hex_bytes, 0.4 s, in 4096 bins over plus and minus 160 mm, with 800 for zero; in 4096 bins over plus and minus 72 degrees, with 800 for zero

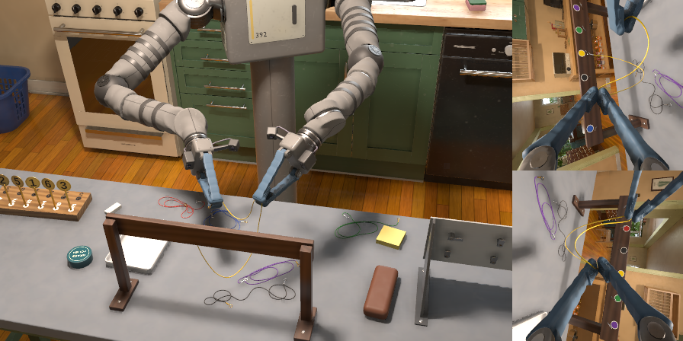R -150 964 1175, 27 30 -91, 25 -94 -23, 1. L -36 913 1116, -63 40 -67, 33 91 23, 0. Camera 1965, -3 60 80, 100 5 0

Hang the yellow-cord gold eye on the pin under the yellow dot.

6708819FC85B5C14E0FFF81F9078A98607F27FCD6B
